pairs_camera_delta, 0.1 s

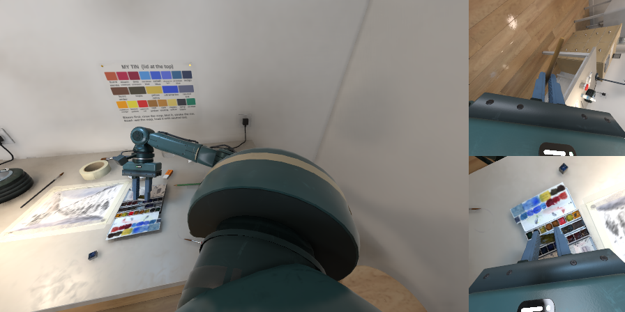R -324 140 547, -7 100 5, -100 -7 -2, 28. L -459 486 -124, -68 47 56, -51 -85 10, 8. Base. Head -74 33. Camera 486, 0 -84 -55

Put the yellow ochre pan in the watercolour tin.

R: position x=-19 y=-3 z=+7 rotation rx=+1.4 ry=-5.7 rz=-5.5 grip=-28 | L: position x=+0 y=+0 z=+0 rotation rx=+0.1 ry=+0.0 rz=+0.0 grip=-8 | base forward=+0 left=+0 turn_left=+0.0
